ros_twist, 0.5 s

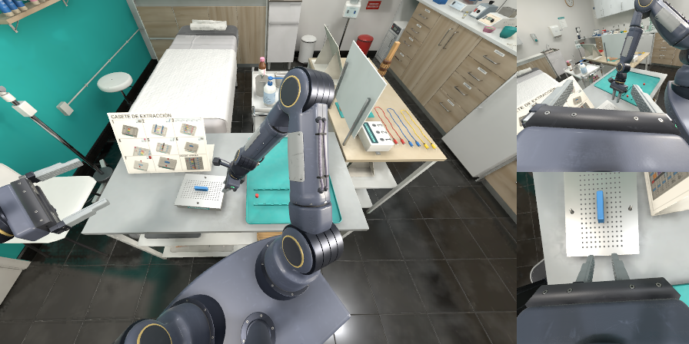R 458 -128 86, 26 38 -89, 83 -56 0, 32. L 413 175 436, 25 -96 -16, -94 -20 -27, 110. Base. Head -32 55. Camera 34 -36 786, 49 -30 -82, -52 -85 0

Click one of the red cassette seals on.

right_twist: {linear: {x: -0.099, y: -0.141, z: -0.022}, angular: {x: 0.25, y: -0.14, z: 0.07}}
right_gripper: {position: 0.032}
left_twist: {linear: {x: 0.000, y: -0.002, z: 0.000}, angular: {x: 0.00, y: 0.00, z: 0.00}}
left_gripper: {position: 0.110}
cmd_vel: {linear: {x: 0.000, y: 0.000}, angular: {z: 0.000}}
head: {pan: 0.00, tilt: 0.00}
